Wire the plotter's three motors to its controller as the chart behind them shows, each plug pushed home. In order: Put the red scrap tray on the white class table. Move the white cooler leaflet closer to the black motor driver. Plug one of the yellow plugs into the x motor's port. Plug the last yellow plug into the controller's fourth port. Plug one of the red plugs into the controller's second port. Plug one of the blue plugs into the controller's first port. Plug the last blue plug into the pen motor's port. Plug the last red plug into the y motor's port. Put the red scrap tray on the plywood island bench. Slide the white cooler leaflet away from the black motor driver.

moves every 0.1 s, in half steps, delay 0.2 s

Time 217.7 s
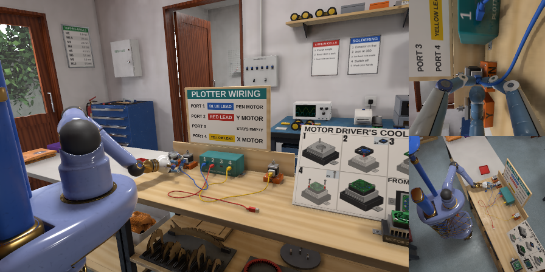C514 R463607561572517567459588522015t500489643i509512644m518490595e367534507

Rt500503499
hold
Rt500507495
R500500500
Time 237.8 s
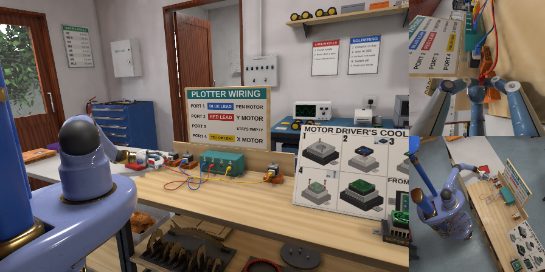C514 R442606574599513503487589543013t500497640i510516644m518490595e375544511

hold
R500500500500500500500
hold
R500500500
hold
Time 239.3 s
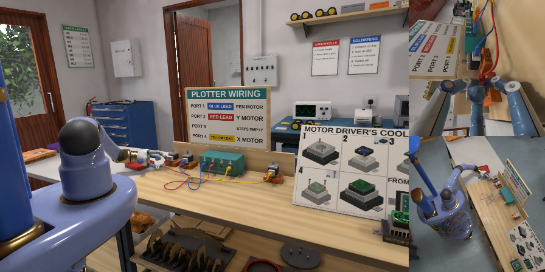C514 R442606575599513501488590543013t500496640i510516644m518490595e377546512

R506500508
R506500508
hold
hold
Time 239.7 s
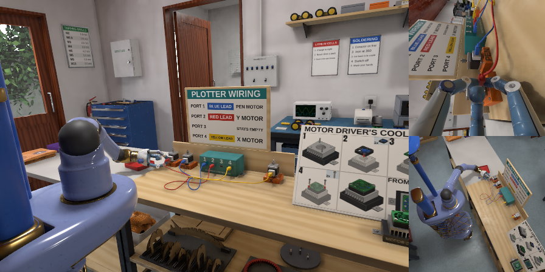C514 R443606576599513501488590543013t500496640i510516644m518490595e378547512

hold
R503500503500490500500
R503500505499478502500
R503500503499464502500
R503498503501454502500
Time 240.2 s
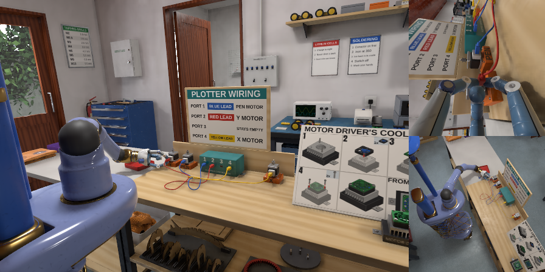C514 R443606576599513503487590542013t500496640i510516644m518490595e377546512

R502498501501448504500
R502500501499448504500
R500500500499450504500
R498500499499450504500
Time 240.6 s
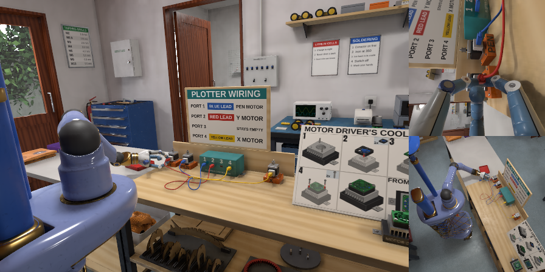C514 R443606576593514533473589537013t500496640i512515645m518490595e365536506

R501502498497458503500
R501502498497470503500
R498502499499484502500
R498502501e492512491
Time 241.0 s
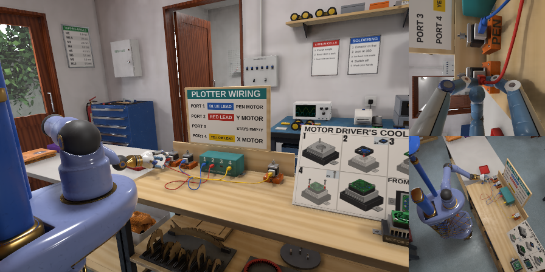C514 R444606576577517562461589525013t500495641i512514645m518490595e351541496

hold
hold
hold
Rt500498500
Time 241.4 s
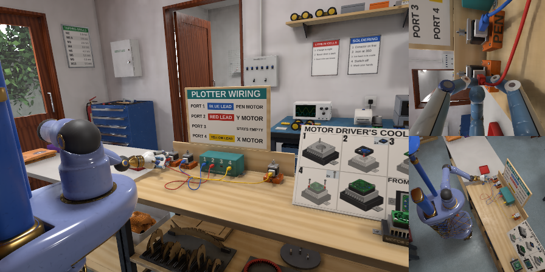C514 R444606576573517567459589522013t500495641i512514645m518490595e349544494

Ri491489494
Rt500498500
hold
R501496498
R498498493t500503499
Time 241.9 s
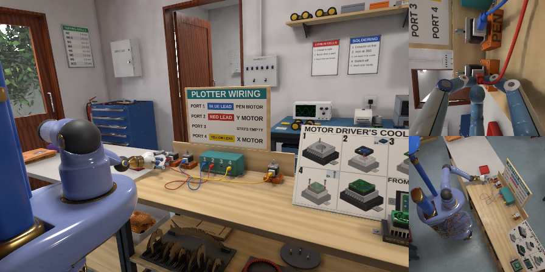C514 R443607576572517567459589522015t500491642i512512645m518490595e349545494

R498500485
R496500478
R496500478
R495502480
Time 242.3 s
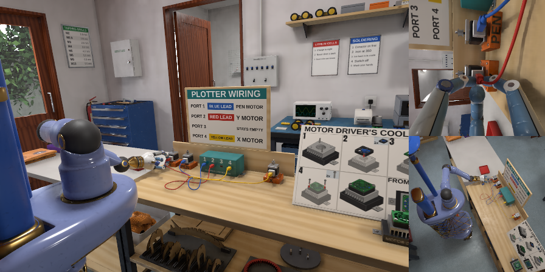C514 R443607575572517567459589522015t500491642i510512644m518490595e349544494

R498502485
Rt500502499
Rt500503499
hold
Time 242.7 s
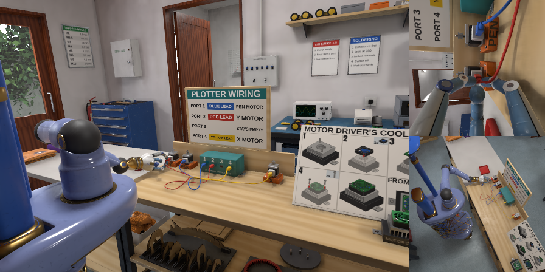C514 R443607572572517567459589522014t500490643i509512644m518490595e348544493

Rt500509494
Rt500509494
R502500501t500509494
Rt500510494
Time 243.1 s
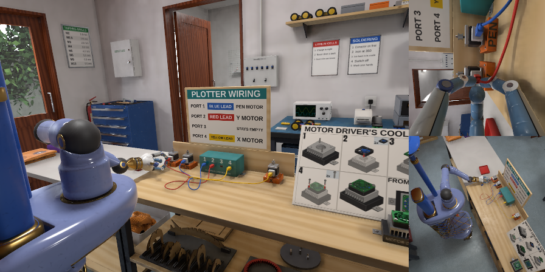C514 R443607572572517567459589522013t500491643i508511643m518490595e347544492

hold
Rt500511493
hold
Rt500505496i494489498
Rt500506495i489486490
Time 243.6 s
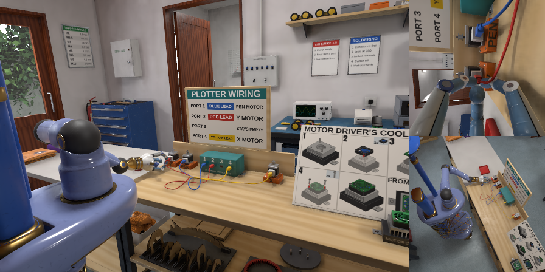C514 R443607572572517567459589522013t500492642i508512643m518490595e347544493

hold
Rt500508494
Rt500511493
Rt500514492
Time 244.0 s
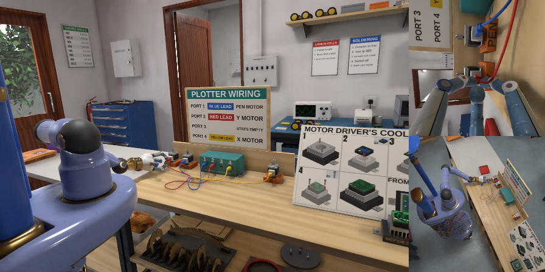C514 R443607572572517567459589522012t500491642i507511643m518490595e347544493

Rt500516490
hold
hold
hold
R503500505
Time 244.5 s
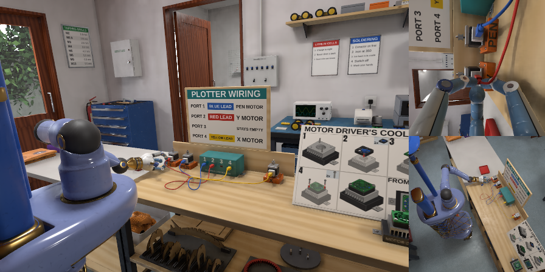C514 R443607572572517567459589522012t500493641i507513642m518490595e347544493

R504500509
R506500516
R509502521
R510502522
R512500522t500502499
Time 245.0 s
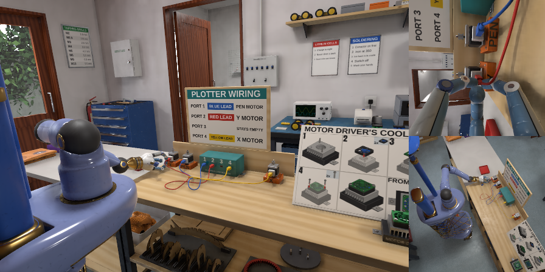C514 R443607573573517567459589522012t500494640i507514642m518490595e348544493

Rt500505497
Rt500508494
Rt500511493
Rt500514492
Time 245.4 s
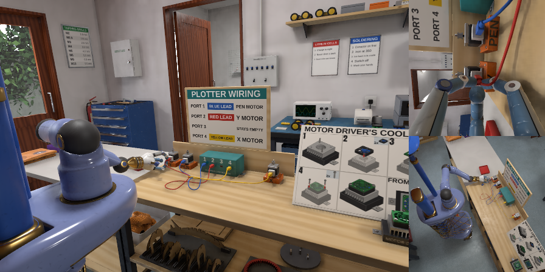C514 R443607573573518567459589521013t500491641i507512640m518490595e349544494

Rt500516490
R507500512
R504500507
R499500502
R497500495
R496500493
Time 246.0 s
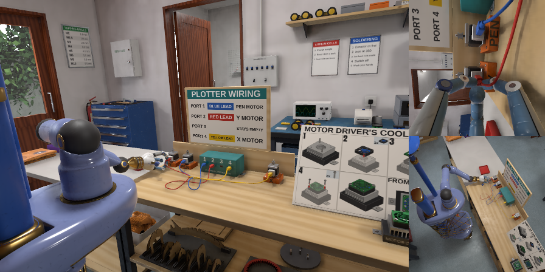C514 R443607573572518567459589521013t500492641i507513640m518490595e349544494

R494502490
Rt500503499
Rt500506496
R497500495t500508494
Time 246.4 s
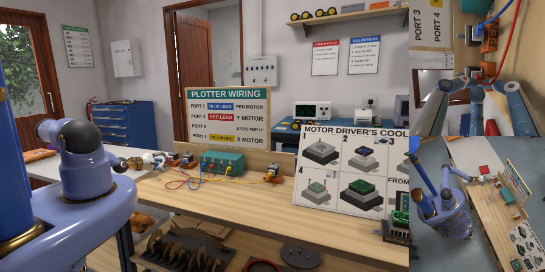C514 R443607572572517567459589522012t500493641i506513642m518490595e348544493

hold
Rt500497498i503500498
Rt500488501i509501499
Rt500488500i512497499
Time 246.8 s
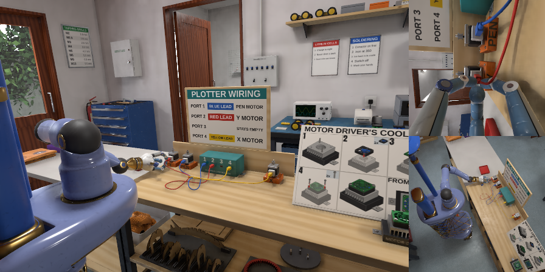C514 R443607572572517567459589522012t500491641i506512642m518490595e348544493

Rt500488500i515500503
Rt500493499i510501505
Rt500498499i505500504
Ri501500503
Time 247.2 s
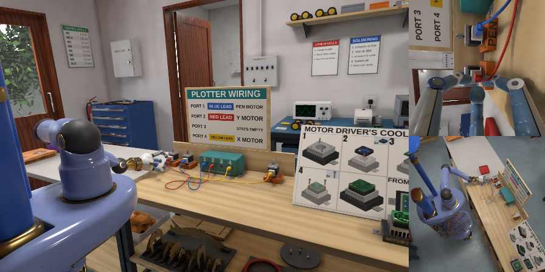C514 R442607572572517567459589522024t500479641i515511641m518490595e347543493

Ri499499502
Rt500501499
Rt500501500
Rt500501500
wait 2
R495498503501506502500
R488498507503516505500e497490497
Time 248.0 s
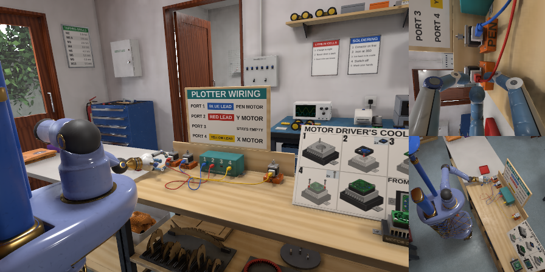C514 R442607572572517567459589522028t500478640i520512647m518490595e347543493

R478496510504528509500e513464514
R473494513506538516500
R478488512507548521500
R480482511506552523500
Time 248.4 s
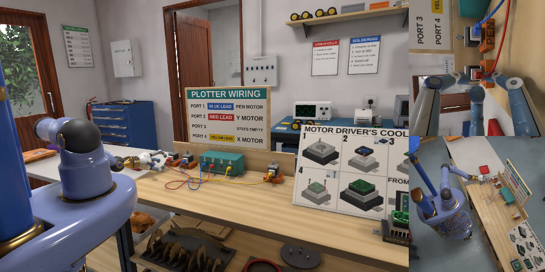C514 R440607573578519559458587528028t500478640i520511647m518490595e348540493

R485478510505552526500
R487476509504550528500
R490476507505548526500
R490480507506544523500
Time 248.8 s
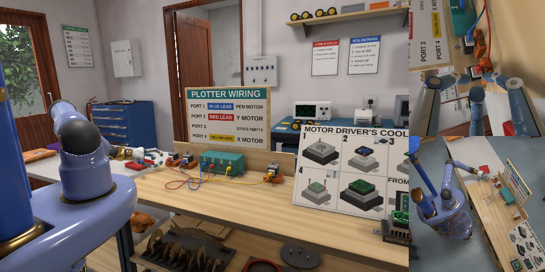C514 R434604575591532527458577549028t500478640i520511647m518490595e365523505

R492484506503532518500
R497490503503520511500
R500494500503512505500
R502498501499504502500
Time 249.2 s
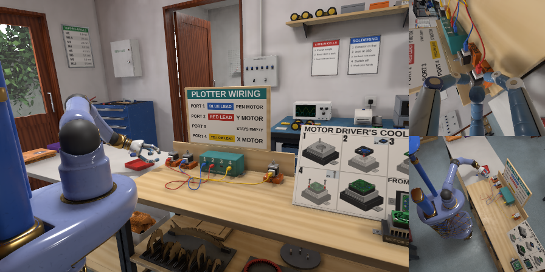C514 R432601575589545505462570561028t500478640i520511647m518490595e373522509

hold
R500498500500500500500
hold
hold
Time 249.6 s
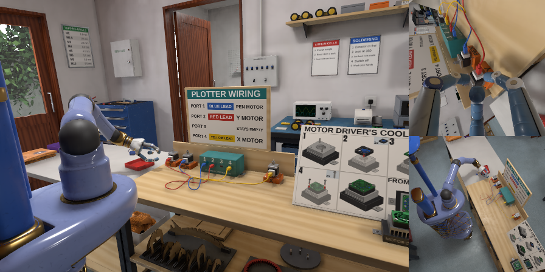C514 R432600575588547501463569563028t500478640i520511647m518490595e375522509

R497492495503506503500
R493482490509514507500
R488470484515524515500
R485464481521532521500
R487464480524540526500
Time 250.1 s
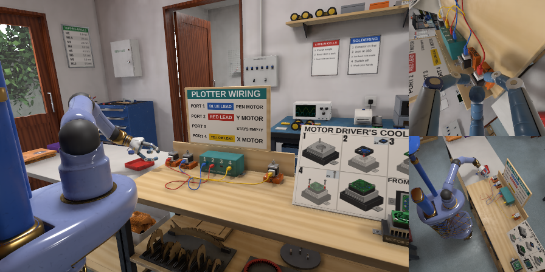C514 R431598574587550497465564568028t500478640i520511647m518490595e376519509

R491468481525544528500
R494472484527546529500
R497474482527548529500
R499476483527546529500
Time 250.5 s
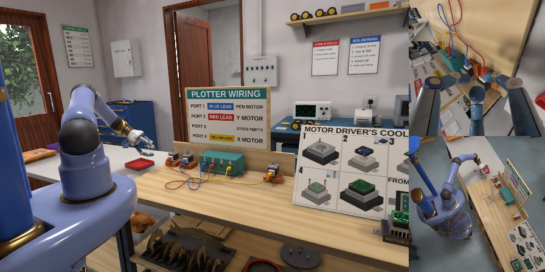C514 R428592570575564486476548584028t500478640i520511647m518490595e381511508

R500478485527546530500
R502482486527546530500
R506488487527546529500
R507490490527544529500
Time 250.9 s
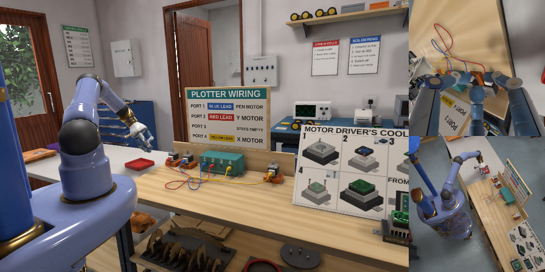C514 R426587567554581478499527596028t500478640i520511647m518490595e389502507

R507492490527544529500
R509492490527546530500
R510494488527546530500
R508494488527542529500
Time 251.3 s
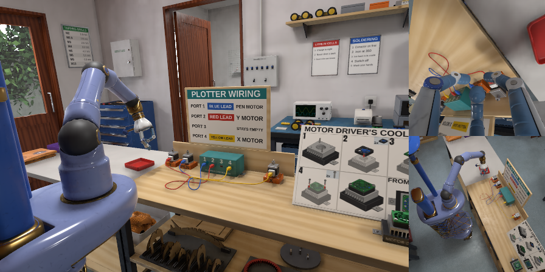C514 R426586564529594482527510596028t500478640i520511647m518490595e397492503

R505494489524538526500
R505494491517530519500
R505496495511520512500
R502498499507508506500
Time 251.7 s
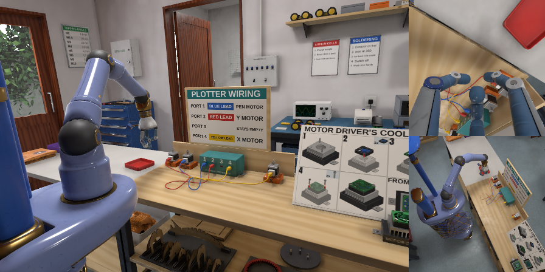C514 R427584562506600495555501583028t500478640i520511647m518490595e406483496

hold
hold
Rm500500501
Rt500487505i511507503m493504519
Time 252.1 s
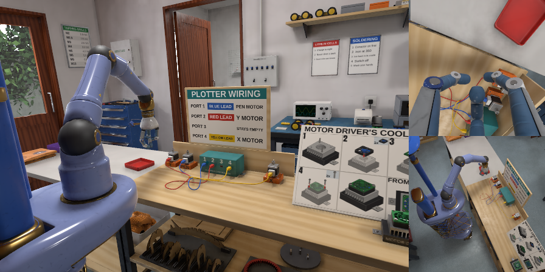C514 R427584562500600500563500578028t500478640i520511647m518490595e408481494

Rt500458507i537521503m461522549
Rt500436499i557533493m420546549
Rt500433485i562536480m402556520
Rt500455482i544526478m422545491
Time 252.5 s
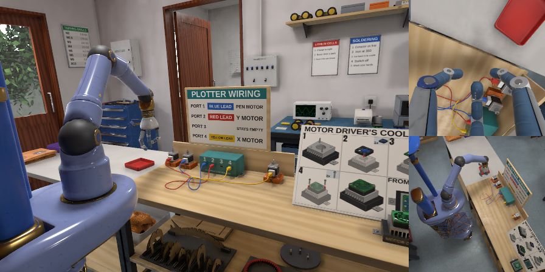C514 R427584562500600500562500578049t500451647i541524651m501499630e408481494

Rt500477486m454527477
Rt500490493
hold
Ri501500499 B500501500
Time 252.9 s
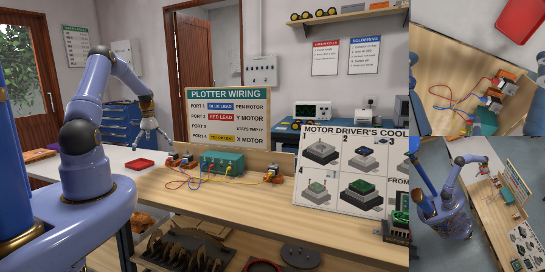C514 R427584562500600500562500578142t500394629i594555630m410552634e408481494

Rt500500499 B500505500
B500513500
B499523500
B499531500
